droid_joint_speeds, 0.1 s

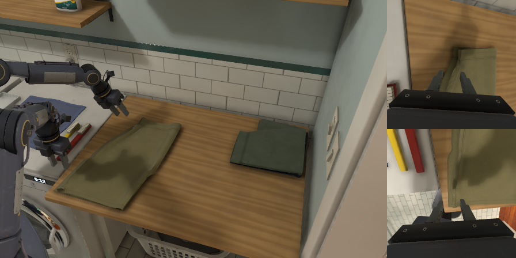R joints -51 45 1 91 -15 61 31, 345 129 92, 0 0 -100, 49 -87 0, 41. L joints 8 43 11 68 -24 48 33, 667 238 95, 38 -13 -92, 37 -88 28, 42. Torso joints 479. Base. Camera 157 -798 927, 51 58 -64, 75 -67 -1

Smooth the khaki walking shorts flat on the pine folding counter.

[0.10, 0.24, -0.05, -0.33, 0.00, 0.08, -0.06, 0.62, -0.22, 0.29, -0.04, -0.41, -0.19, 0.53, -0.31, 0.62, 0.000, 0.000, 0.000, 0.00]
